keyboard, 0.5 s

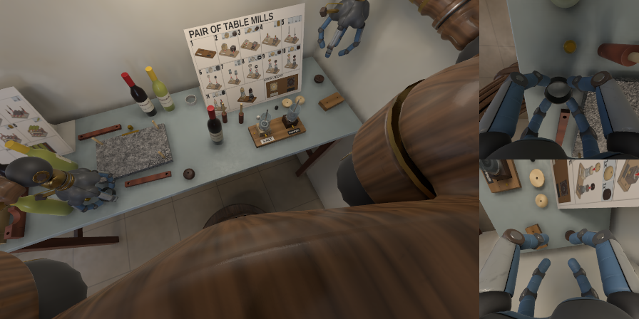R 402 522 740, -1 100 -1, 57 1 82, 63, tips 0 -41 179, 41 0 179, 0 41 178, -41 0 179. L -554 730 152, 0 100 0, -92 0 39, 52, tips 0 35 178, 37 0 179, 0 -37 178, -35 0 178. Base. Camera 1621, 0 92 38, 100 0 0

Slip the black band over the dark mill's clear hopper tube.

L> d74 r48 w28 i1 q1 j1 x15
